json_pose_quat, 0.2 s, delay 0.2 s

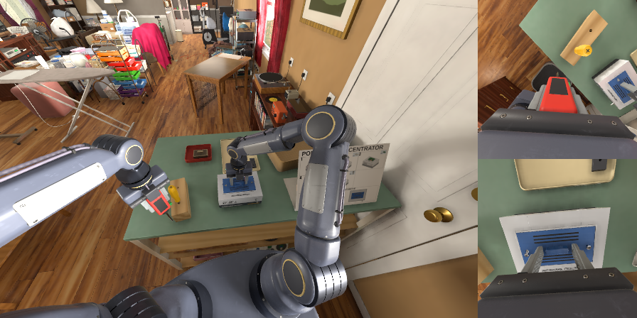R 462 -117 99, 0 -1 -100, -12 -99 1, 57. L 331 176 275, 0 0 -100, 57 -82 0, 42. Base. Camera 41 -10 737, 65 -16 -74, -24 -97 0
{"right": {"position": [0.462, -0.117, 0.099], "rotation": [0.005, 0.998, -0.060, -0.002], "gripper": 0.057}, "left": {"position": [0.331, 0.176, 0.275], "rotation": [0.001, 0.954, 0.301, -0.001], "gripper": 0.042}, "base": [0.000, 0.000, 0.000]}

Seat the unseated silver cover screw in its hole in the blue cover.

{"right": {"position": [0.463, -0.111, 0.122], "rotation": [0.003, 1.000, 0.024, -0.003]}, "left": {"position": [0.331, 0.176, 0.276], "gripper": 0.028}}
